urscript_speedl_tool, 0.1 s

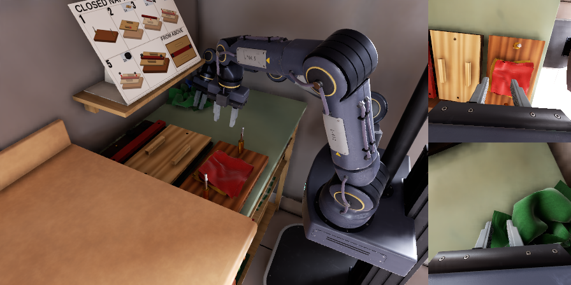R -64 664 1140, -29 92 -28, -71 0 71, 28. L 38 479 738, -6 99 9, 89 10 -45, 43. Base. Camera 680, 1 61 79, 100 -1 0

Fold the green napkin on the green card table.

speedl(in_tool([0.000, 0.000, 0.000, 0.00, 0.00, 0.00]), a=5) # right
rq_move(191) # right
speedl(in_tool([0.000, 0.000, 0.000, 0.00, 0.00, 0.00]), a=5) # left
rq_move(156) # left
set_base([0.000, 0.000, 0.00])
